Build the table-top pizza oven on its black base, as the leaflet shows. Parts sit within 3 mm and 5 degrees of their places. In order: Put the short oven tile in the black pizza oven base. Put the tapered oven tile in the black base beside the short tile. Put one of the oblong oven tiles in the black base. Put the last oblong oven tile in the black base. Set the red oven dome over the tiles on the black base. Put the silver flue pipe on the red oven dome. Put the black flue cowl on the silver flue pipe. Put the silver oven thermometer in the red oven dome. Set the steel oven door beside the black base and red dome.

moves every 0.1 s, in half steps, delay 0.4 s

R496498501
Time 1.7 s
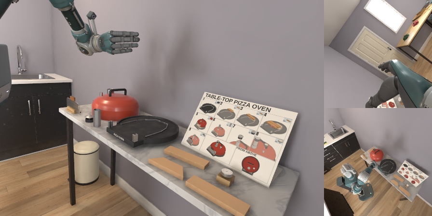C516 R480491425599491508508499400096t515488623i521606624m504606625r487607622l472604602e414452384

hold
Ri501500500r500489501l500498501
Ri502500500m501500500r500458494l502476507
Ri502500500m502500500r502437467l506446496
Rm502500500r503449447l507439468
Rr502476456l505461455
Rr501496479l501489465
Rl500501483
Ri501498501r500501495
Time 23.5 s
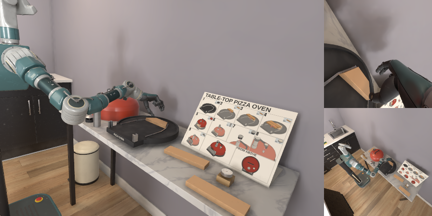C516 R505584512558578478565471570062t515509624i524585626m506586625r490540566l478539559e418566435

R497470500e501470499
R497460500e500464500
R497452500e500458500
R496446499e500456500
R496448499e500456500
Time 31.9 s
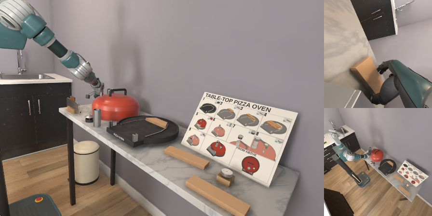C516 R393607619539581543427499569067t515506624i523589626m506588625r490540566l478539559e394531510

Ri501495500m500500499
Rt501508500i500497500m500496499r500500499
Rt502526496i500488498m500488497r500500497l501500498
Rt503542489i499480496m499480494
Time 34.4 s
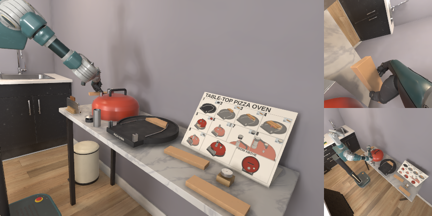C516 R392581609542582540432499573050t515513625i524578626m506578625r490543556l478542551e405531495

R561454428500528500500t500517498m501493499
R565464424500530500500t500516498i498491499
R568472421499532499500
R569474422499532499500e520482435
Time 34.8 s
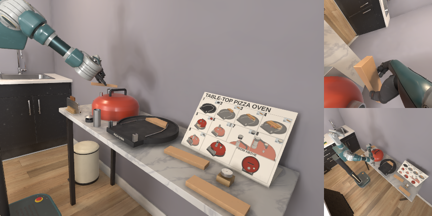C516 R403561597548582532445499584048t515514624i524579626m506576625r490543556l478542551e414526483

R569482422499532499500t500515498e517480435
R569486422500532500500
R568494421500532500500i499491499m500494498
R569500419499532499500
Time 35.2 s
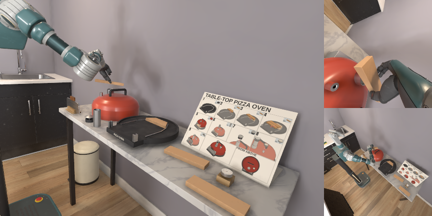C516 R419554580554582520466499594049t515514624i524579626m507576626r490543556l478542551e419524468

R569508422499532499500
R569516422500532500500
R568526424500530500500
R566532425499530499500
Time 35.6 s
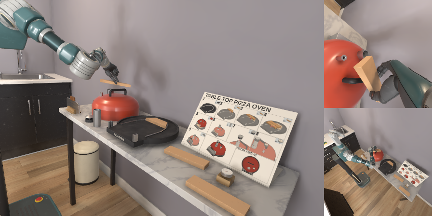C516 R435553562557582507489499599049t515514624i524579626m507576625r490543556l478542551e420521453

R565538426499530499500
R565540426501530499500
R565542426501530499500
R566542428499528499500e494490472
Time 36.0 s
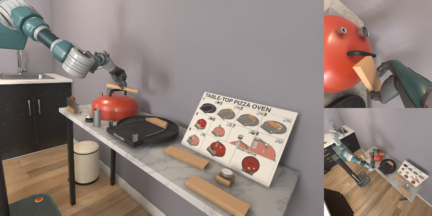C516 R450559544557582494512499599049t515514624i524579626m507576625r490543556l478542551e419518441

R565544429499528499500e496492479
R565542429500530500500
R565542426500530500500
R565542426500528500500
